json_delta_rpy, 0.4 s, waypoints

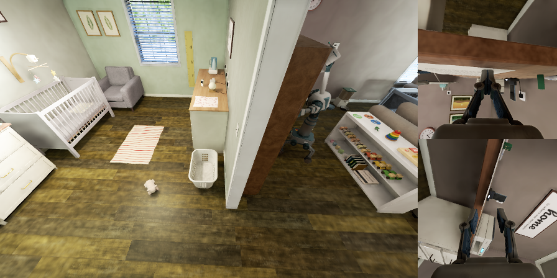R 547 -88 16, 95 30 -11, 0 35 94, 40. L 665 208 18, 45 -65 -61, 82 57 0, 0. Base. Camera 537 2338 1233, 33 -64 -69, -88 -47 1

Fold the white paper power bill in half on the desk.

{"right": {"position": {"x": 27.2, "y": 2.3, "z": -11.0}, "rotation": {"roll": 14.6, "pitch": 1.6, "yaw": -0.7}}, "left": {"position": {"x": -1.1, "y": -0.9, "z": -5.0}, "rotation": {"roll": 0.3, "pitch": 0.5, "yaw": -0.2}, "grip": 0.01}, "base": {"forward": 0.0, "left": 0.2, "turn_left": 0.0}}
